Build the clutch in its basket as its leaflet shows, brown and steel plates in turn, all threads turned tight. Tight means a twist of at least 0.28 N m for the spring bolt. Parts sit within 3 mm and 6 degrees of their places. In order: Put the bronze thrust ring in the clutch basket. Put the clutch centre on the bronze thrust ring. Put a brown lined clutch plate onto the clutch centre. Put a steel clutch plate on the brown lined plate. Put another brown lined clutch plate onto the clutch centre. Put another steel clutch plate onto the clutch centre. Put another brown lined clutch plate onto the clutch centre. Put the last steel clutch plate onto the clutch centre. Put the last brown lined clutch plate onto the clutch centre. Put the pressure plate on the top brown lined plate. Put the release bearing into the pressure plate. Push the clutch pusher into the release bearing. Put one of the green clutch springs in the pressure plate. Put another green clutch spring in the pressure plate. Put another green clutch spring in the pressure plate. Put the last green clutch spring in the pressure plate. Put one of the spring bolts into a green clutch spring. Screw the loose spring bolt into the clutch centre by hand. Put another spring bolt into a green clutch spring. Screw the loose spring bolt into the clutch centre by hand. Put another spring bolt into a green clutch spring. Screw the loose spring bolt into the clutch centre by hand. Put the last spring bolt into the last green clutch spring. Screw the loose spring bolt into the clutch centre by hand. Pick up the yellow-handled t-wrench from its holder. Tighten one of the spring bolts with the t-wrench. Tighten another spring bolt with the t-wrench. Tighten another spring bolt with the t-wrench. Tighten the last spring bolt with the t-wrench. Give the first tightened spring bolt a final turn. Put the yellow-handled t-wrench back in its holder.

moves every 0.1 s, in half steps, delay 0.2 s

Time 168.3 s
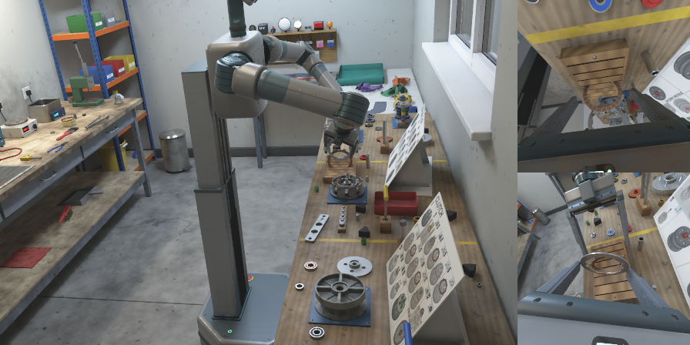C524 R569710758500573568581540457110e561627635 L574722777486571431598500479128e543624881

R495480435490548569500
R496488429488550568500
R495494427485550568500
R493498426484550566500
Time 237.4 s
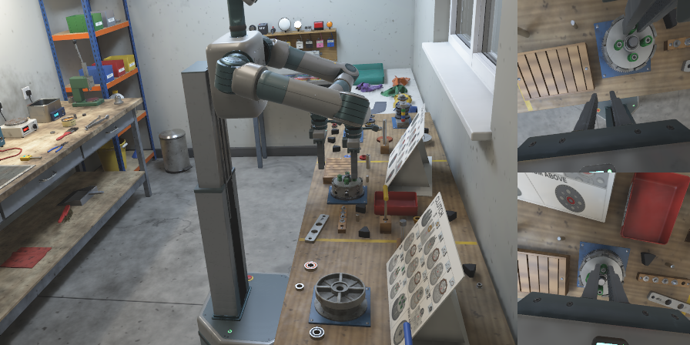C524 R578723711500600499479499402017e561626634 L547720739500600499479499402029e586642813

R497500500500500500512
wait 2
R497496500
R497486500
R496470498500496500500
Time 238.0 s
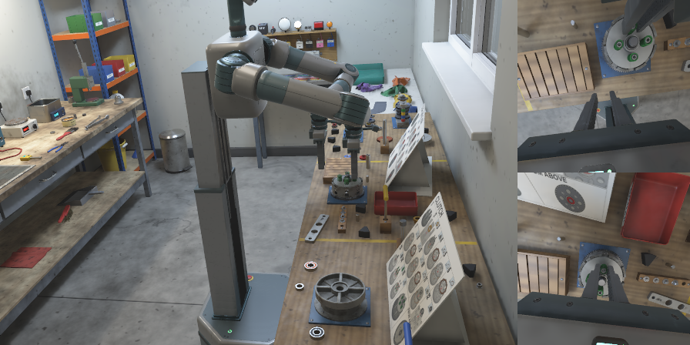C524 R578723712500600499479499402028e561626634 L547720739500600499479499402029e586642813

R489450485500480500500e503456480
R480436465500462500500
R465446434500444500500
R452468409500434500500 L497498500
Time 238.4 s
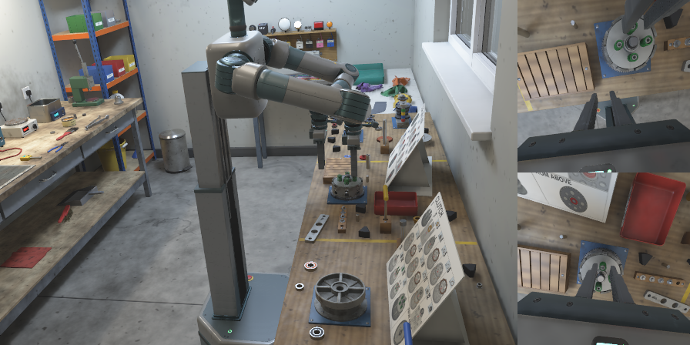C524 R577718710500600499485499401029e561624633 L547720739500600499479499402029e586642813

R444490392500430500500
R442504389500428500494e445470404
R444526392500426500500e444478412
R448548404498424501500
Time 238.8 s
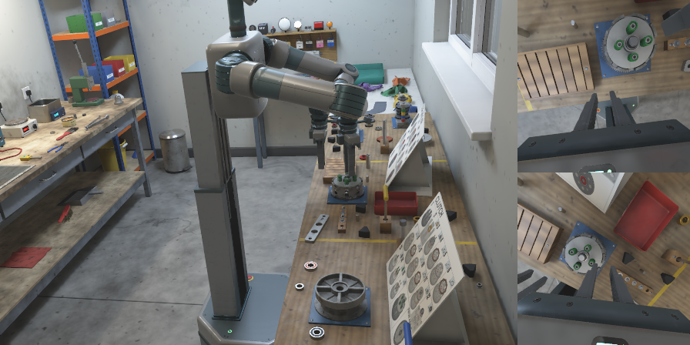C524 R569713695501600500524499403027e556615620 L547720739500600499479499402029e586642813

R460570428498430501500
R473582453498440501500
R485576476500458500500
R492556489500474500500
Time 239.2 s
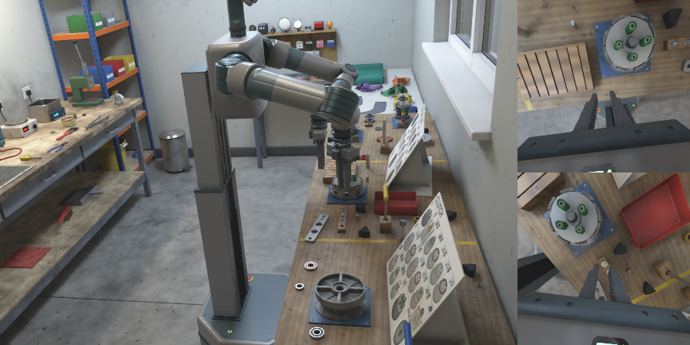C524 R562721679501600500563499422023e547613607 L547720738500600499479499402029e586642813

R498530497500488500500
hold
hold
hold
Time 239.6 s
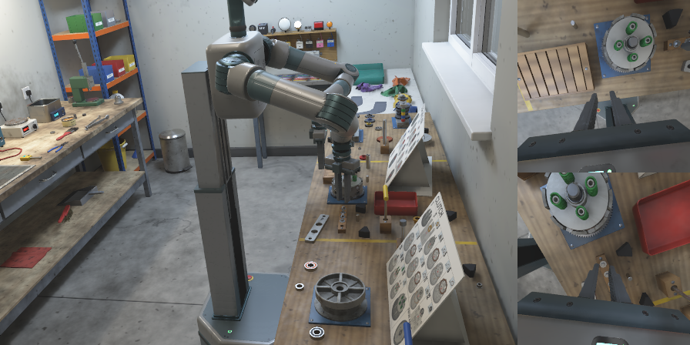C524 R560731677501600500575500433023e546619606 L547720738500600499479499402029e586642813

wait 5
R498506504e505502506
R498516504e508504511
R496526505e507514513
R497532502
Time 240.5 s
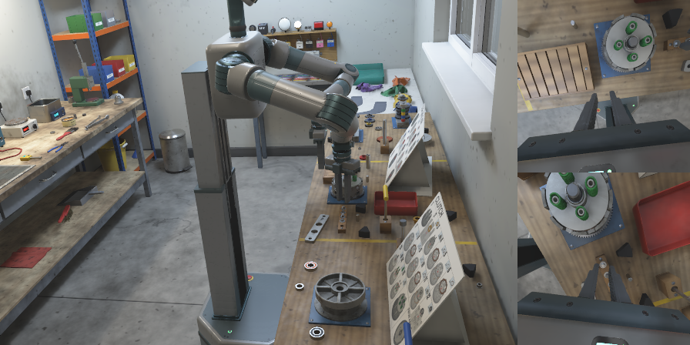C524 R561732677501600500574500433023e546619606 L547720738500600499479499402029e586642813

R497530502
R497526502
R498514501500500500500
R498506501
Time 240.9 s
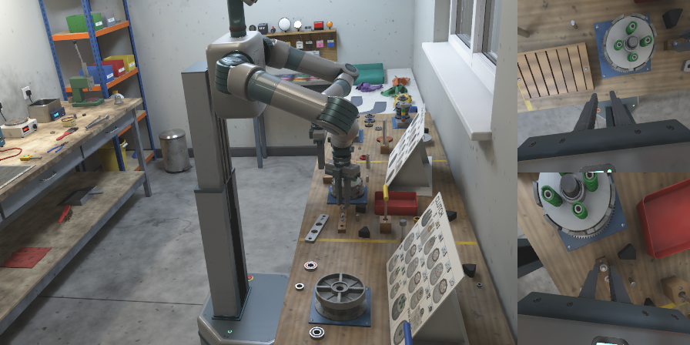C524 R560737677500600500574500433023e546622608 L547720739500600499479499402029e586642813

hold
R497500500500500500476
hold
hold
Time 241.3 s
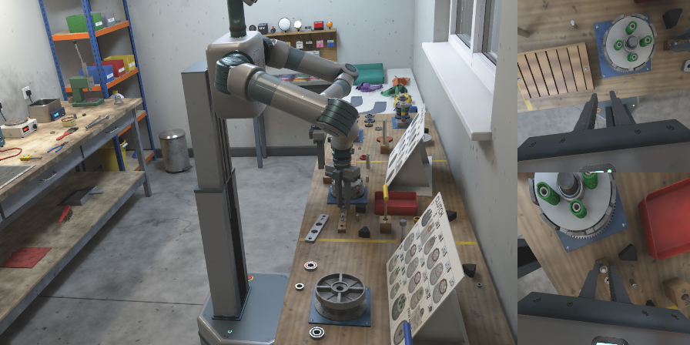C524 R560739678500600500575500433023e546624609 L547720738500600499479499402029e586642813

hold
R498498501
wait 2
R498490501
R498480501
R498466501
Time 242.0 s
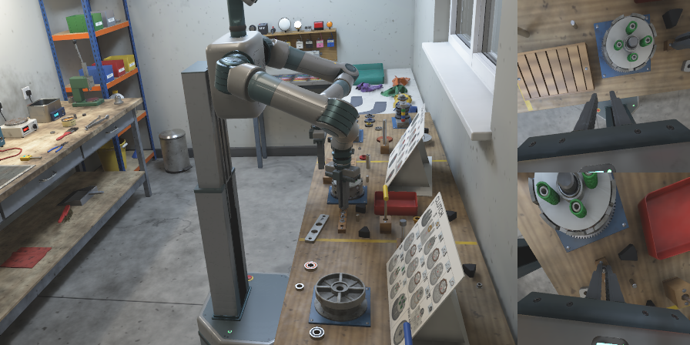C524 R560739677500600500575500433009e546624609 L547720738500600499479499402029e586642813

R497456500
R498458501
R498466501
hold
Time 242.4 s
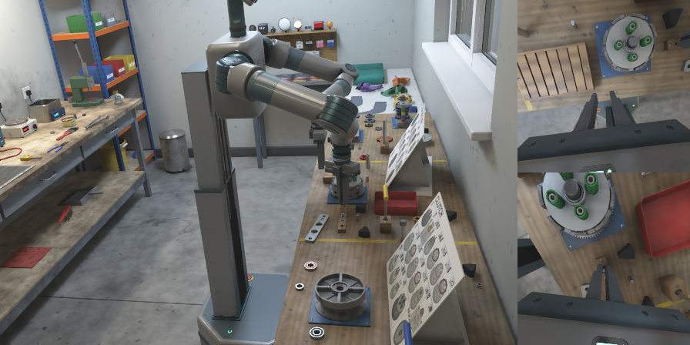C524 R560733677500600500574500433009e546621607 L547720738500600499479499402029e586642813

R498490501
hold
hold
hold
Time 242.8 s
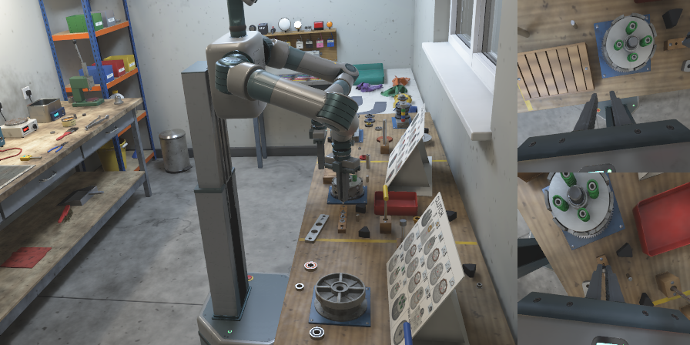C524 R560730677500600500575500433009e546618607 L547720738500600499479499402029e586642813

R499494506500490500500
R503490510500474500500e516484515
R508482521500448500500e530466528
R513474528500422500500e535460534
R517466537500402500500e531468532
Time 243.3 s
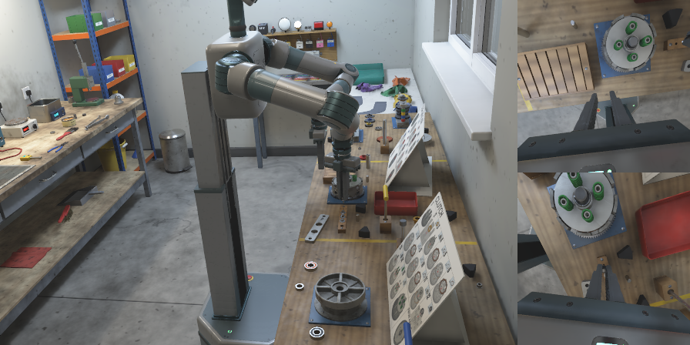C524 R561729678500600500580500440009e547618607 L547720738500600499479499402029e586642813

R518462542500388500500
R520462545500382500500
R520460545500380500500
R522462544498380501500e532464544
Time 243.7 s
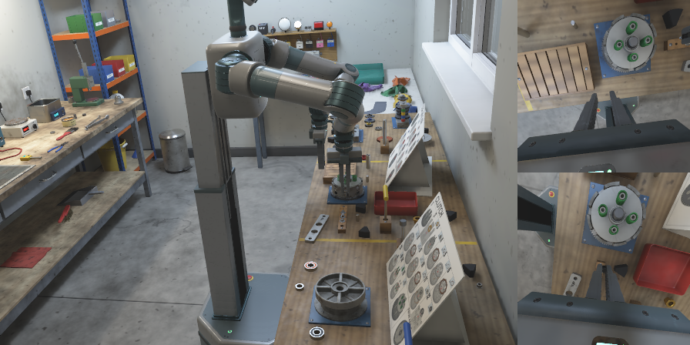C524 R564724685500600500600500495009e552611613 L547720739500600499479499402029e586642813

R522460544500380500500e526464540
R522462544500380500500
R520460542500380500500
R519462543500380500500
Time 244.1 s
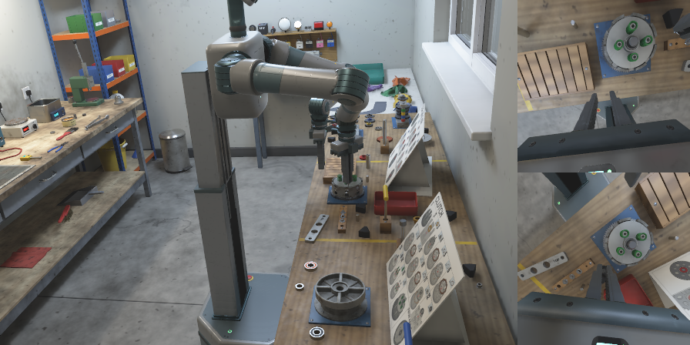C524 R568717692500600500578500562009e558604621 L547720739500600499479499402029e586642813

R519460543500380500500
R520460545500380500500e523450555
R520460545500380500500e520452555
R520464542500380500500e516458550
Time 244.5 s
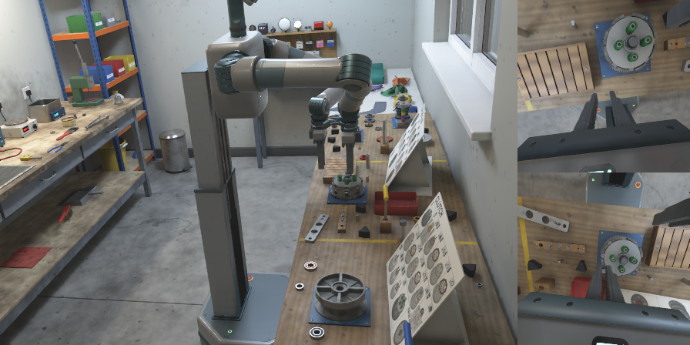C524 R572710700500600500517500599009e563595630 L547720739500600499479499402029e586642813

R519470540500380500500e514470547
R516484535500378500500e511484536
R512500531500380500500e513498538
R508522521500386500500e511516529
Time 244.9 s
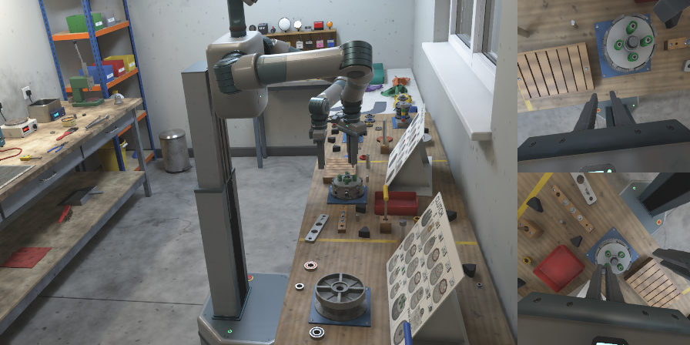C524 R576705707500600500448500585009e566588639 L547720739500600499479499402029e586642813

R505536514502398499500e509524523
R502538506502422499500
R498530501502446499500
R497516500500470500500
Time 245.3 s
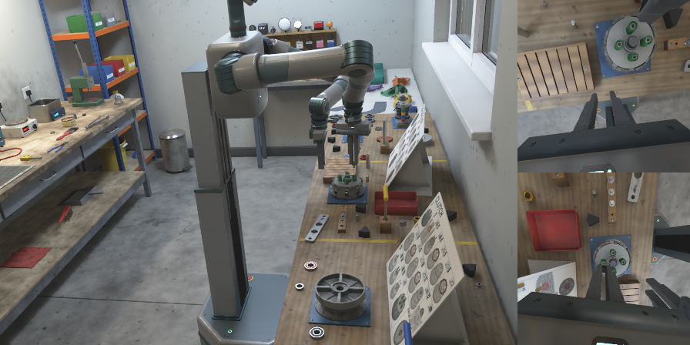C524 R577709711500600500406500534009e568588645 L547720739500600499479499402029e586642813

hold
hold
hold
hold
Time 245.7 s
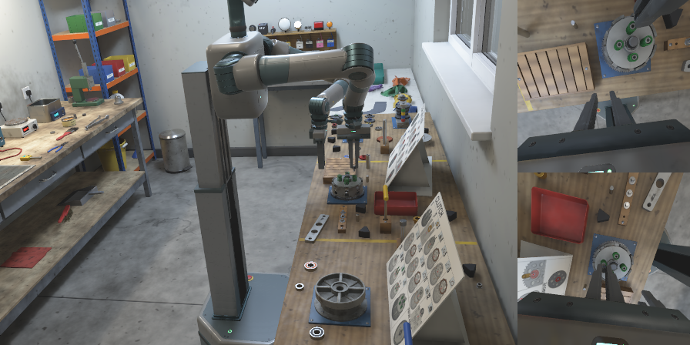C524 R577712711500600500401500517009e568591646 L547720739500600499479499402029e586642813

hold
R496500498
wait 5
R499498498
hold
hold
R497506500
R498516501
R498524501
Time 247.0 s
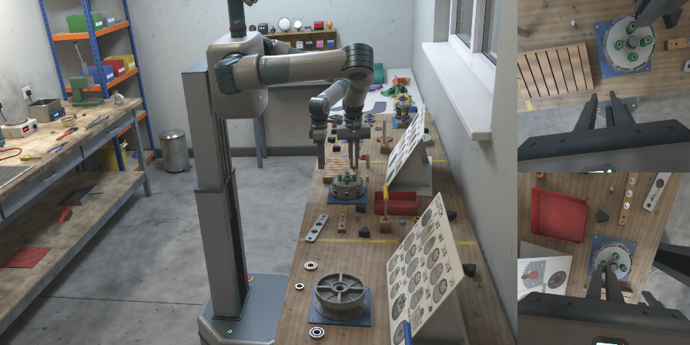C524 R577712711500600500401500517009e568591646 L547720739500600499479499402029e586642813

R498524501
R497522500
R497520500
R497516500
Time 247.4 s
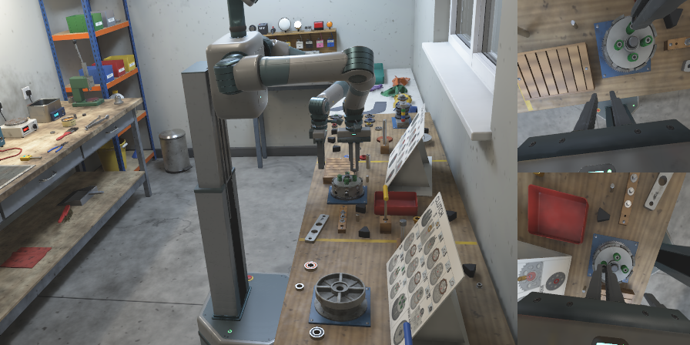C524 R578715711500600500401500517009e569594647 L547720739500600499479499402029e586642813

R497512500
R497506500
hold
hold
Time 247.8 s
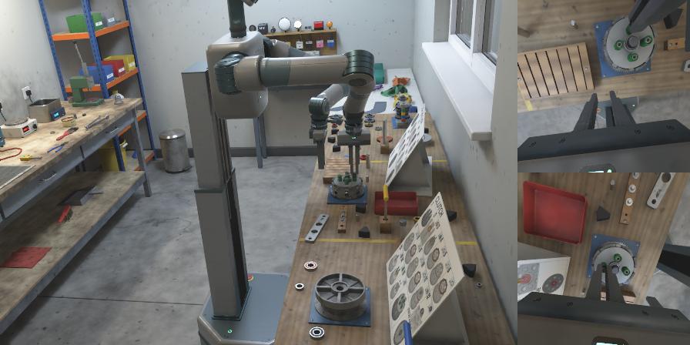C524 R578719711500600500401500517009e569597647 L547720739500600499479499402029e586642813

R497502500500548500500
R497502500500596500500
R496502501500632500500e491548470
R496502501500640500500
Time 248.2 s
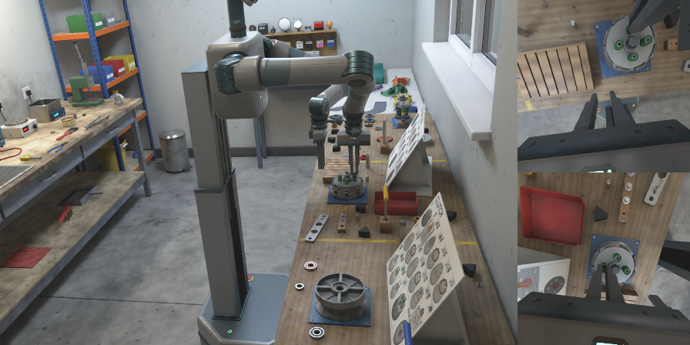C524 R578719711500600500405500530009e569597647 L547720739500600499479499402029e586642813

R497502500500644500500
R498502501500644500500
R498502501500644500500
R498502501500644500500
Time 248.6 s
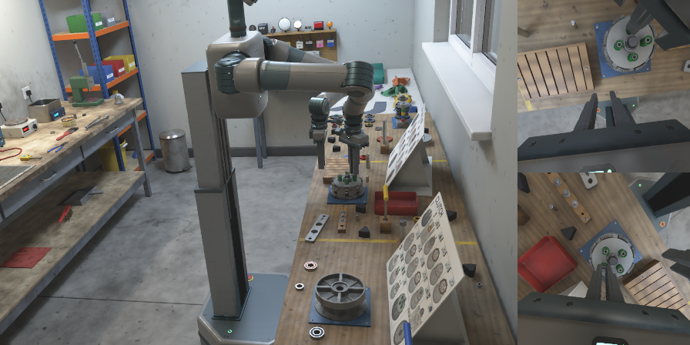C524 R577719712500600500468500595009e567605641 L547720739500600499479499402029e586642813

R498502501500644500500
R498502501500644500500
R498502501500644500500
R498502501500644500500
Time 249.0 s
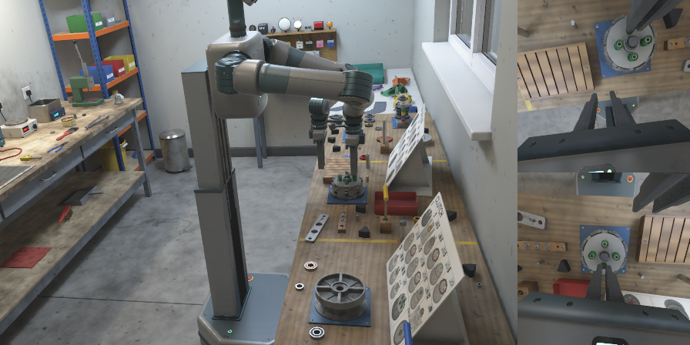C524 R577719712500600500541500591009e566610639 L547720739500600499479499402029e586642813

R500502500499644498500e488540487
R500502500499644498500
R500502500500644500500e487538489
R499502498502644499500
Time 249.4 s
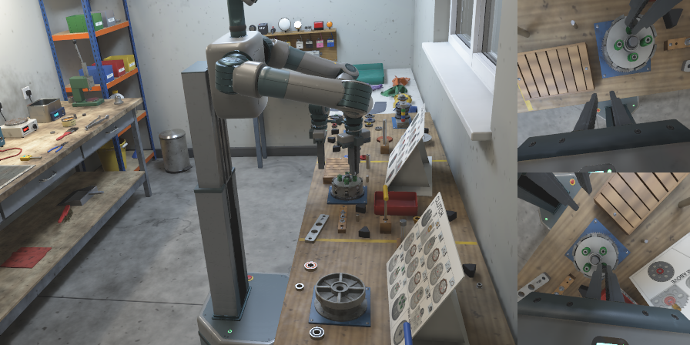C524 R578719712500600500596500528009e564617636 L547720739500600499479499402029e586642813

R499500498502644499500
R499500498500644500500
R499500498500644500500e484542492
R499500498500644500500
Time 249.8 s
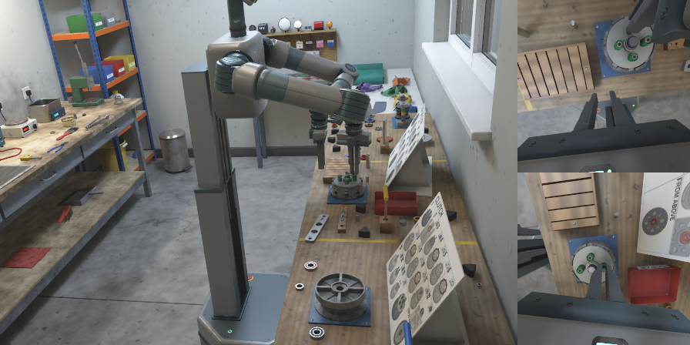C524 R578719712500600500584500446009e561623634 L547720739500600499479499402029e586642813

R499500498500644500500
R497500500500644500500e483542493
R497498500500644500500
R497498500500644500500
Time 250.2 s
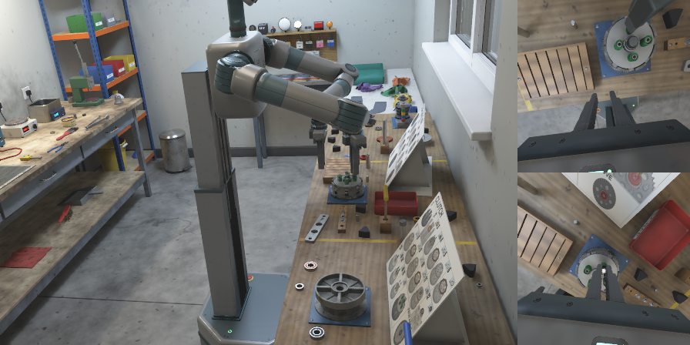C524 R578719712500600500514500401009e558631632 L547720739500600499479499402029e586642813

R497498500500644500500
R497498500500636500500
R497498500500596500500e486528501
R497498500500550500500
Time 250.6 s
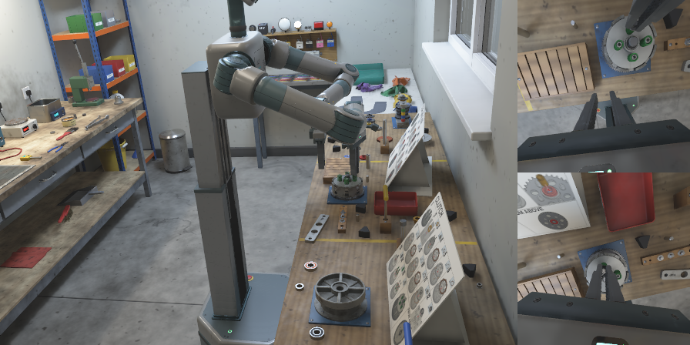C524 R578719711500600500434500425009e555638631 L547720739500600499479499402029e586642813

hold
hold
hold
R497498500500500500510
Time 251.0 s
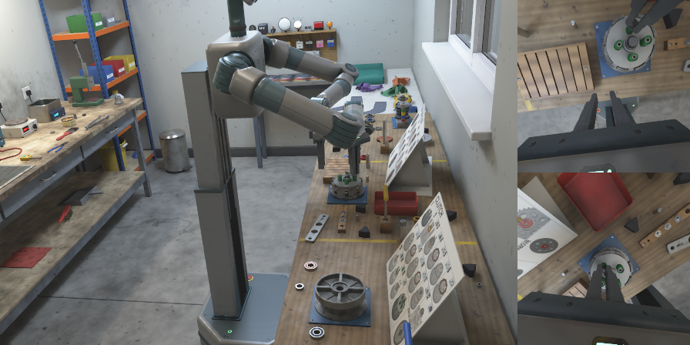C524 R578719711500600500414500450009e553642631 L547720739500600499479499402029e586642813

hold
hold
hold
R497498500500492500500
R498496501500450500500
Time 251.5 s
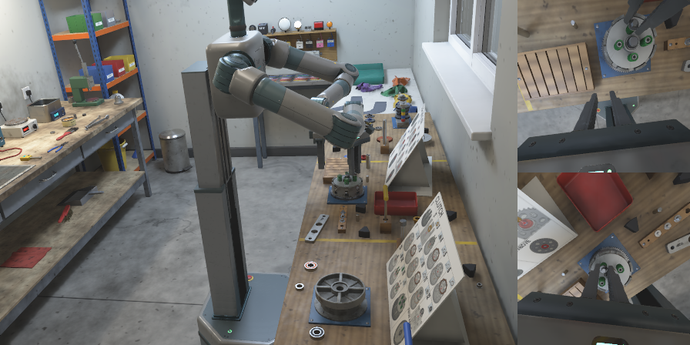C524 R578719711500600500413500450019e553642631 L547720739500600499479499402029e586642813

R498496501500404500500
R500496503500370500500
R498498501500358500500
R498496501500356500500e524450505
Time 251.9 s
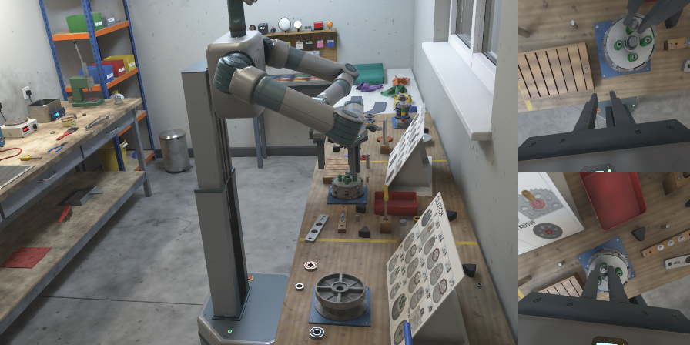C524 R578719712500600500436500423019e554640631 L547720739500600499479499402029e586642813

R497498500500356500500
R498498501500356500500
R497498502501356502500
R497496502501356502500e518456512
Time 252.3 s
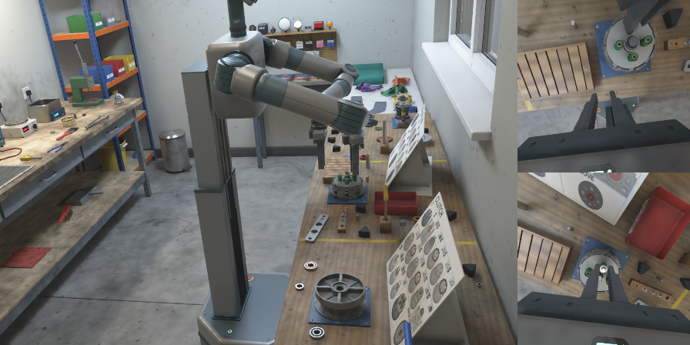C524 R578719712500600500517500401019e558632632 L547720739500600499479499402029e586642813

R496498501500354500500
R497498500502354499500
R497498500502354499500
R497498500501356502500e514460512
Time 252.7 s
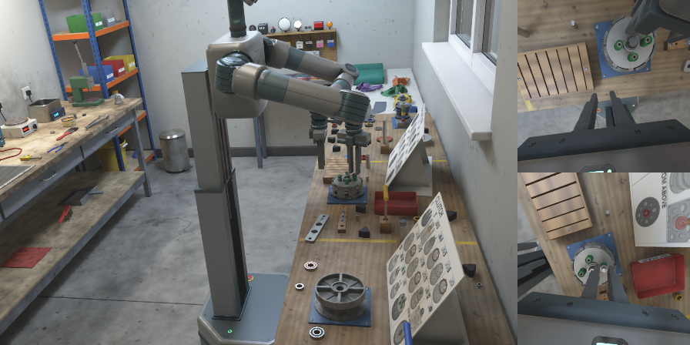C524 R578719712500600500586500449019e561624634 L547720739500600499479499402029e586642813

R494498499500356500500
R496498498500356500500
R496498498500356500500
R497498500500356500500
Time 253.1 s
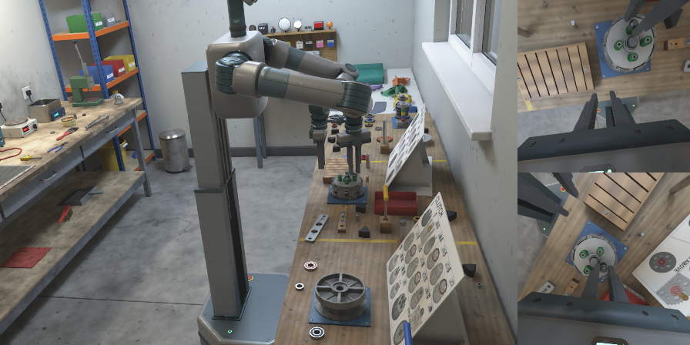C524 R578719712500600500594500534019e563617636 L547720739500600499479499402029e586642813

R497498500500356500500e512466521
R497498500500354500500
R499498498500354500500
R498498497500354500500
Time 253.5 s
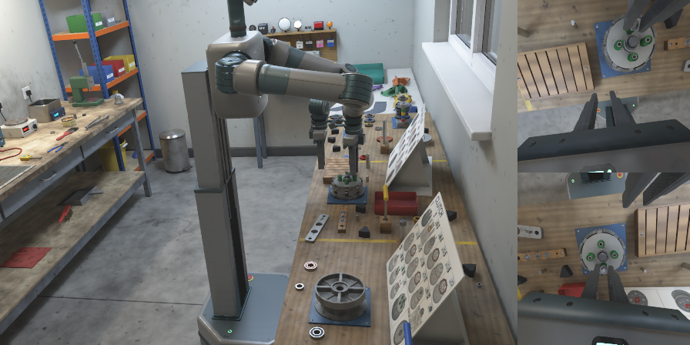C524 R577719712500600500535500594019e565612638 L547720739500600499479499402029e586642813

R498498497500356500500
R499498498500356500500e508468519
R499498498500364500500
R499498498500404500500
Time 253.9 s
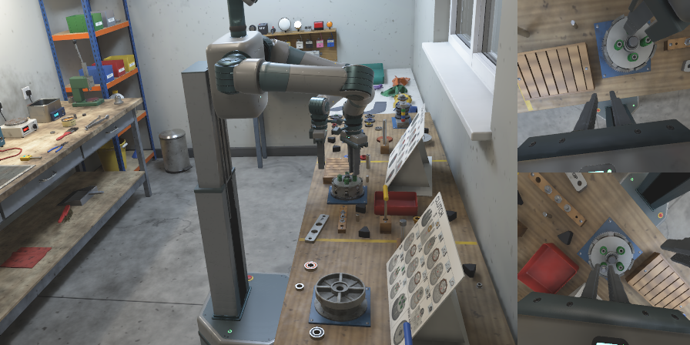C524 R577719712500600500451500587019e567606640 L547720739500600499479499402029e586642813

R499498498500450500500
hold
R497498500
hold
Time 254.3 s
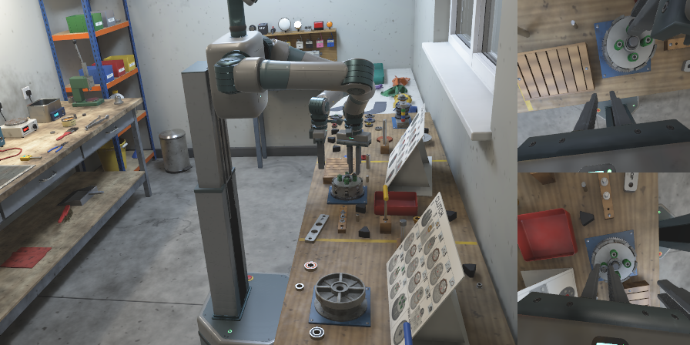C524 R578719711500600500413500550019e568602643 L547720739500600499479499402029e586642813

hold
hold
R497498500499500498481
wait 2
R499498498500500500500
